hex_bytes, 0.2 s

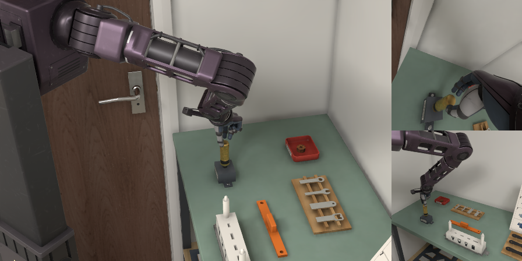R 38 1051 1473, 0 100 0, 42 0 91, 26, tips 13 19 104, 20 57 105, 5 59 105, -8 34 55, -18 33 50. Base. Camera 2041, -2 57 82, 100 4 0

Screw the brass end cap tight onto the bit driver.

7FE808883800800800C4D8018228018007D08048007CC801800800800800800800800800800
